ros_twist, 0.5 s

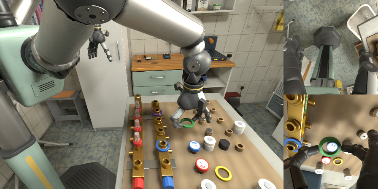R 264 -630 106, 0 -1 -100, 86 -51 0, 44, tips 0 -33 130, 23 84 142, 0 28 130, -23 83 143. L 409 -47 239, 0 0 -100, 0 -100 0, 126, tips 0 76 145, 23 -74 147, 0 -74 147, -23 -74 147. Base. Camera -152 -726 482, 70 49 -52, 56 -83 -4

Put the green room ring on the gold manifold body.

right_twist: {linear: {x: -0.006, y: 0.198, z: -0.015}, angular: {x: -0.01, y: -0.01, z: -0.08}}
right_gripper: {position: 0.029}
right_thumb: {thumb_x: 0.000, thumb_y: 0.000, thumb_z: 0.000}
right_index: {index_x: 0.000, index_y: 0.000, index_z: 0.000}
right_middle: {middle_x: 0.000, middle_y: 0.000, middle_z: 0.000}
right_ring: {ring_x: 0.000, ring_y: 0.000, ring_z: 0.000}
left_twist: {linear: {x: 0.000, y: 0.000, z: 0.000}, angular: {x: 0.00, y: 0.00, z: 0.00}}
left_gripper: {position: 0.126}
left_thumb: {thumb_x: 0.000, thumb_y: 0.000, thumb_z: 0.000}
left_index: {index_x: 0.000, index_y: 0.000, index_z: 0.000}
left_middle: {middle_x: 0.000, middle_y: 0.000, middle_z: 0.000}
left_ring: {ring_x: 0.000, ring_y: 0.000, ring_z: 0.000}
cmd_vel: {linear: {x: 0.000, y: 0.000}, angular: {z: 0.000}}
